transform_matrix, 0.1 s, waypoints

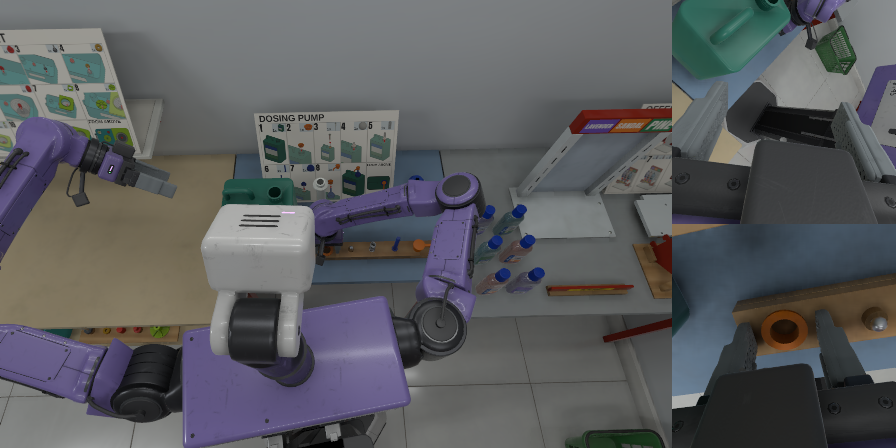R 412 -103 36, 1 0 -100, -15 -99 0, 54. L 470 230 410, -14 -73 -67, -75 -36 55, 94. Base. Camera -22 -57 1096, 43 -8 -90, -18 -98 0
right matrix: 0.989 -0.147 0.005 0.412 -0.147 -0.989 -0.001 -0.103 0.005 0.000 -1.000 0.036; gripper: 0.054
left matrix: 0.645 -0.751 -0.140 0.470 -0.581 -0.363 -0.729 0.230 0.496 0.552 -0.670 0.410; gripper: 0.094
base: 0.000 0.000 0.000

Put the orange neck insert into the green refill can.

right matrix: 0.988 -0.152 -0.002 0.412 -0.151 -0.988 0.006 -0.103 -0.003 -0.006 -1.000 0.037; gripper: 0.014
left matrix: 0.648 -0.749 -0.139 0.470 -0.579 -0.367 -0.728 0.229 0.494 0.552 -0.672 0.411
base: 0.000 0.000 0.001
